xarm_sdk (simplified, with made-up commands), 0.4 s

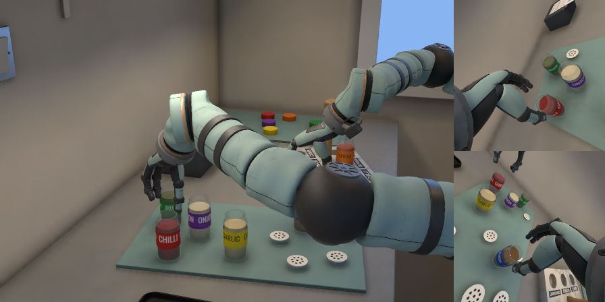R 549 42 125, 0 0 -100, 99 12 0, 56, tips 12 5 105, 21 73 105, 5 74 106. L 715 274 124, 0 0 -100, -97 26 0, 55, tips 12 -5 104, 20 -73 106, 5 -73 105. Base. Camera 162 933 530, 51 -79 -35, -84 -54 -1
right.set_servo_cartesian([549.3, 42.4, 124.9, -179.9, 0.1, 97.1])
right.set_gripper_position(593)
right.move_thumb(12.1, 4.8, 104.6)
right.move_index(20.5, 73.1, 105.3)
right.move_middle(5.1, 74.1, 105.7)
left.set_servo_cartesian([715.3, 273.6, 124.1, -179.8, -0.1, -105.0])
left.set_gripper_position(584)
left.move_thumb(12.5, -5.3, 104.4)
left.move_index(19.8, -73.2, 105.5)
left.move_middle(5.4, -73.4, 105.1)
base.move(0.0, 0.0, 0.0)

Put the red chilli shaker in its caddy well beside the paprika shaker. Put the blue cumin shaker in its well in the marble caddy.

right.set_servo_cartesian([549.6, 43.9, 96.1, -179.9, 0.1, 97.1])
right.set_gripper_position(597)
right.move_thumb(12.1, 4.9, 104.5)
right.move_index(20.5, 73.3, 105.3)
right.move_middle(5.1, 74.3, 105.7)
left.set_servo_cartesian([714.3, 270.7, 96.2, -179.8, 0.0, -105.0])
left.set_gripper_position(580)
left.move_thumb(12.3, -5.3, 104.0)
left.move_index(19.7, -72.6, 105.1)
left.move_middle(5.4, -73.6, 105.1)
base.move(0.2, 0.1, 0.0)
